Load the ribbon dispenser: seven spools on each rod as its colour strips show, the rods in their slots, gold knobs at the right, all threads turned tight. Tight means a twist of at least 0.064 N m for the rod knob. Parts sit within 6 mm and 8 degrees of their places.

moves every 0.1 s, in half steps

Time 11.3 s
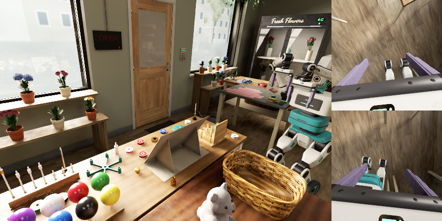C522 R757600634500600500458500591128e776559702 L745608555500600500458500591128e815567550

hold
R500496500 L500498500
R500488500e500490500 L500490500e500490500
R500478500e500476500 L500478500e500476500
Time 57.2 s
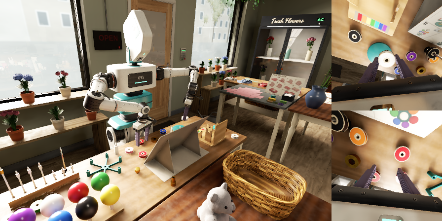C522 R464669510492599513436505423072e414578460 L543649571486599505468501405055e562569643

R399500475516522527500 L453448418499536501500e525464397
R407500478514520526500 L451448419500536500500
R430502483511514521500 L450446421500538500500
R454506488506510514500 L447450421499538501500
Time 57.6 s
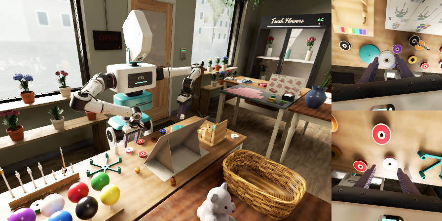C522 R446670506478594525426501433072e398578459 L532637553488599510442501419055e566561619

R476506494 L446470417499538501500
L447490412499538501500
R500502500500500500500 L448506408497538500500e475494387
L451516411497536500500e468502394
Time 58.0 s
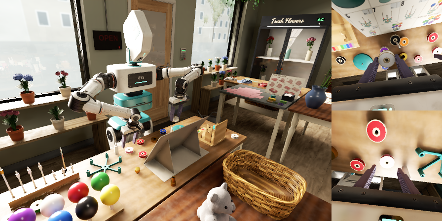C522 R444670505477594526425500434072e396578459 L520636534491599513421501439055e563558594

L460516427497528500500e470508417
L473514449497520500500e476508443
L489508474497510500500
hold
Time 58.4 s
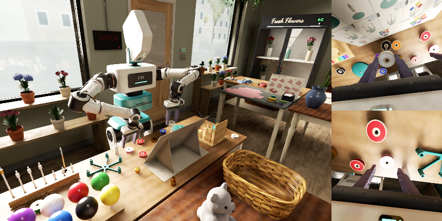C522 R444670505477594526425500434072e396578459 L515638525492599513414500449055e557560580

L501500499
L500500500500500500500
R501504499 L500502500
R503522500 L500512500
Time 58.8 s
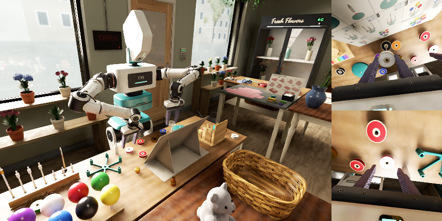C522 R444671505477594526425500434072e396578459 L515638524492599513414500449055e557560580

R503542503e517518502 L503524500
R503548503e520516502 L503538500
R503540500500500500476e514516502 L500548500
R500526500 L500566500
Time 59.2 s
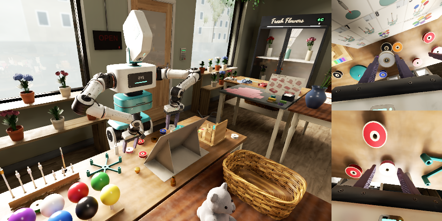C522 R445680505477594526425500434072e400582459 L515648524492599513414500449055e557564579

R499512499 L500582500
R500504500 L500588500
L500582500e494540489
L500564500e495528493
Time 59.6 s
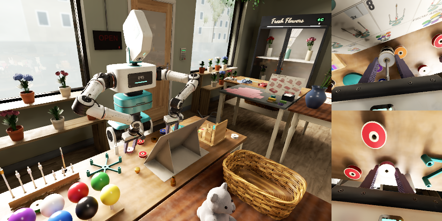C522 R445681505477594526425500434053e400583459 L515666525492599513414500449055e556573577

L500542500499500499513
R500500500500500500494 L500522500
hold
hold
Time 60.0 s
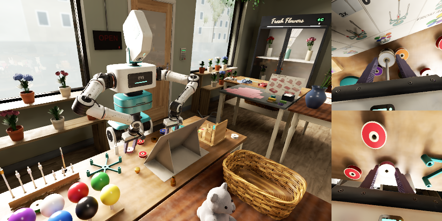C522 R445681505477594526425500434053e400583459 L515670525493599513414500449068e556576576

hold
hold
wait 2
R507476501 L498476509
R517450505500502500500 L491452522499496499500
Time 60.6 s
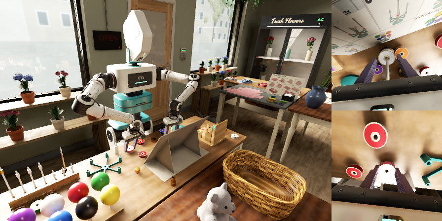C522 R446678506477594526425500434053e400582459 L515666526493599512414500449068e556575577

R542436513500504500500 L481440542496494496500
R563434519500506500500 L477436559494492495500
R576434523501506501500 L492432563491490495500e523450558
R579434522501506501500 L516432560491488495500e524450572
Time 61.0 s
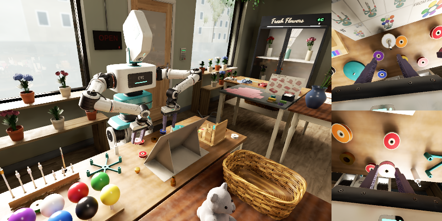C522 R460663510478594527422500437053e409577459 L512652538497600505418500443068e561566587

R579434522500506500500 L548440548494490495500
R579436522499508499500 L576448535495490493500
R579438522501508499500 L589454529494490495500
R579436522501506499500e559468521 L592460529494492495500
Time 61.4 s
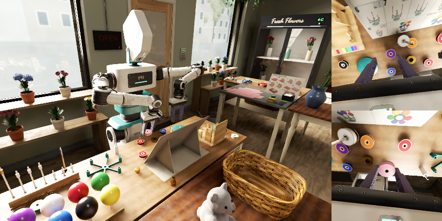C522 R477649514480594528419500441053e423571462 L529641546501600500422500437068e566560607

R578434524500506500500 L594470530495492493500e504496586
R579436522500506500500 L595476531495490493500e499496585
R582446522500508500500 L600480533493490493500e493502583
R588460525500508497500 L598482531493490493500
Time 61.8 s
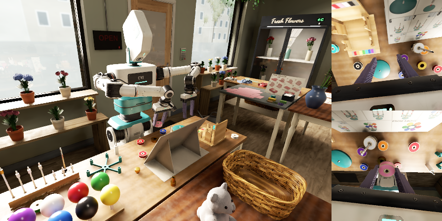C522 R495636519481594529416499446053e438564469 L550636553505600494427500432068e566560626

R594482527500508497500 L598480531494490492500
R592504526499506499500 L592480529494490492500
R573516520500506500500 L575484524494492495500
R552516514 L552490517496494496500
